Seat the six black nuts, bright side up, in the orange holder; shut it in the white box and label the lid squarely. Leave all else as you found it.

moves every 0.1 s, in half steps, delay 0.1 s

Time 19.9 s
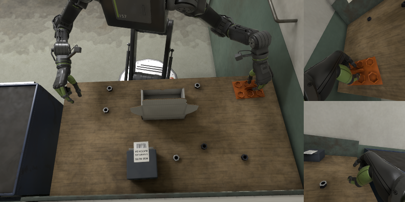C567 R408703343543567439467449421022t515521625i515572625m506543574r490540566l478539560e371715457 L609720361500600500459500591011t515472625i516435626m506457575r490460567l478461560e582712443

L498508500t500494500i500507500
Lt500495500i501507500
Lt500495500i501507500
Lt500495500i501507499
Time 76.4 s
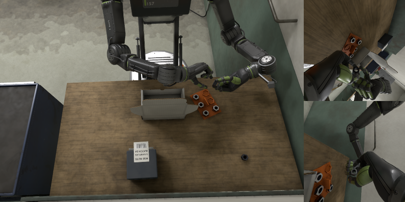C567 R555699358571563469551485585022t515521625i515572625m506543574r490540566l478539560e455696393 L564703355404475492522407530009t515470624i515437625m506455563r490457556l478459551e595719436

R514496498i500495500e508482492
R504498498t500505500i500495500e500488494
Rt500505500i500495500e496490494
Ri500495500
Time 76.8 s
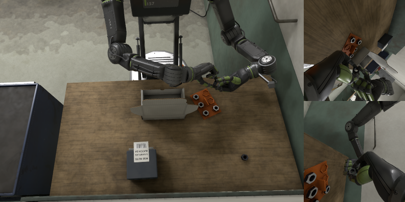C567 R559698357571563469551485585013t515528625i515567625m506543574r490540566l478539560e456692390 L564702355404475492522407530009t515470624i515437625m506455563r490457556l478459551e595719436

R498496502t500501499i500498499e496490494
Rt500506498i501493498m500500499r500500499l501500499e494486492
Rt501512496i502488496m500500497r500500497l501500497
Rt501515496i502486496
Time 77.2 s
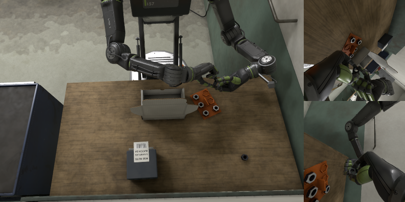C567 R559698357571563469550485585010t515529625i515565625m506543574r490540566l479539559e455690389 L564702355404475492522407530009t516470624i515437625m506455563r490457556l478459551e595719436

Rm500500497r500500497
R498498502m500500497r500500497l501500497
Rm500500497
Rm500500497r500500497 Lt501490498i502511497
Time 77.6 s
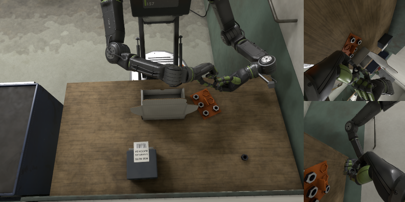C567 R559698357571563469551485585009t516530624i515564625m507544570r490540562l479539556e455689389 L563702355404475492522407530009t516470624i515437625m506455563r490457556l478459551e595719436

Rm500500497r500500497l500500498 Lt500497499i500504499
Lt500501500i500499500
Rm500500497r500501497l500501498 Lt500503500i500497500
Lt500505500i500495500
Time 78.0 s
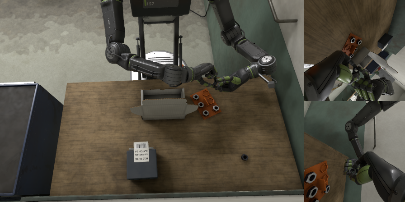C567 R559698357571563469551485585009t516530624i515564625m507544567r490540559l479539553e455690389 L564702355404475492522407530011t515472624i515436626m506455563r490457556l478459551e595719436

Lt500508500i500491500m500502503r500502503l500501502
Rm500501498r499501499l500501499 Lt500505500i500494500m500501506r500503504l501502506
Lr500501505
Lm500500506r500501503l500501502
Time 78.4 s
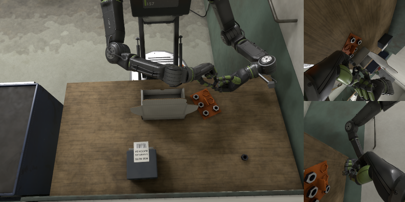C567 R559698357571563469551485585009t516530624i515564625m507544564r490541557l479540552e455690389 L564702355404475492522407530021t515478624i515428626m506456566r490459558l478460553e595719436

Rr500502499l500501499 Lm500500506r500500502l500500502
Lr500500502l500500502
Lr500500502
Lr500500502
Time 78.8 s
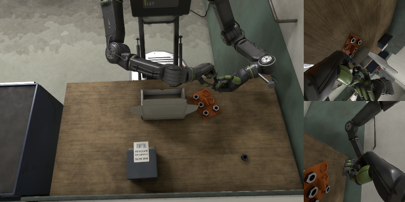C567 R559698357571563469551485585009t516530624i515564625m507545563r490543556l478542551e455690389 L564702355404475492522407530022t515479624i515427626m506456573r490459562l478461557e595719436

L510498498m500500501r500500502l501500501
L522500492r500500502
R490498506504502498500 L526498484498500496500r500500502
R484500510508508498500 L520492478494500490500
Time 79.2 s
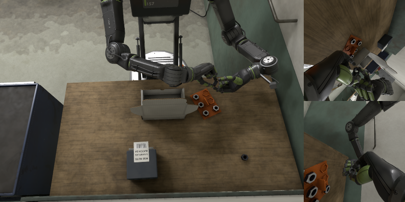C567 R559698357571563469551485585009t516530624i515564625m507545563r490543556l478542551e455690389 L566703354404475492522407530022t515479624i515427626m506456574r490459565l479461559e596718435

R486504508520520500500e476510504 L486480472488498478500
R494506504534532501500 L449466467481496466500
R496508500540536501500 L429458461475496460500
R498510500540538501500 L427458453471496458500
